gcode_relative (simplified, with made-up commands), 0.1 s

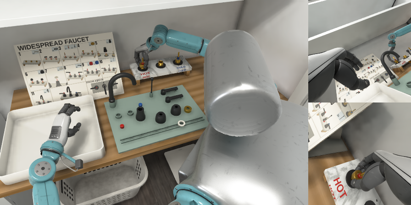R 662 -371 90, -1 0 -100, 99 -15 -1, 26, tips 15 27 124, 22 66 125, 4 69 125. L 588 109 148, 35 -78 -52, -37 39 -84, 40, tips 15 -19 124, 21 -75 125, 4 -74 125. Base. Camera 81 375 709, 40 -60 -69, -82 -57 2

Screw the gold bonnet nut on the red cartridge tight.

T1 G91 G1 X0.8 Y0.2 Z-0.1 A0.0 B0.0 C-11.3 S11.6
T2 G91 G1 X0.0 Y0.0 Z0.0 A0.0 B0.0 C0.0 S40.4
